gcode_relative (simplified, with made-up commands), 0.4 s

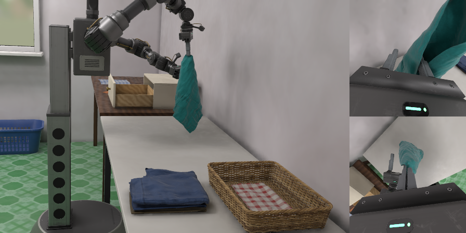R 571 -10 467, 12 0 -99, -38 -92 -5, 2. L 609 22 330, 69 -67 -26, -70 -72 0, 51. Base. Camera -23 -2166 666, 24 94 -24, 97 -23 6

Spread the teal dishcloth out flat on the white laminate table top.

T1 G91 G1 X0.0 Y0.2 Z0.6 A0.4 B0.0 C-4.0 S2.6
T2 G91 G1 X0.1 Y5.4 Z-27.1 A1.1 B1.6 C0.0 S50.9
